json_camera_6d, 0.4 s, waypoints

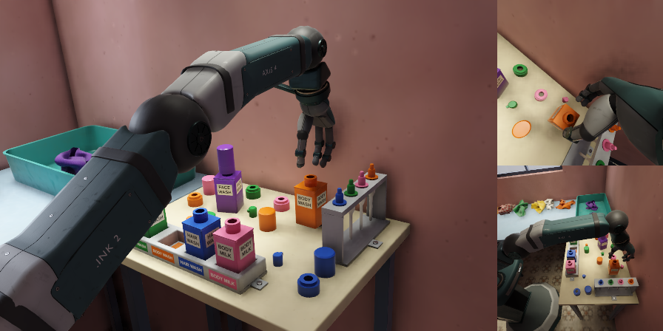R 126 -11 941, -14 98 15, 61 -4 79, 59, tips 15 10 124, 24 84 126, 6 84 125. Base. Camera 1269, -7 -93 -35
{"arm": {"position": [0.126, -0.011, 0.941], "rotation": [-0.778, -0.200, 0.596, 0.614, -0.036, 0.789], "gripper": 0.059, "thumb": [0.015, 0.010, 0.124], "index": [0.024, 0.084, 0.126], "middle": [0.006, 0.084, 0.125]}, "base": [0.000, 0.000, 0.000]}

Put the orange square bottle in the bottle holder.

{"arm": {"position": [0.129, 0.024, 0.955], "rotation": [-0.777, -0.199, 0.597, 0.615, -0.037, 0.788], "gripper": 0.044, "thumb": [0.015, 0.017, 0.124], "index": [0.024, 0.077, 0.125], "middle": [0.006, 0.075, 0.125]}, "base": [0.000, 0.000, 0.000]}
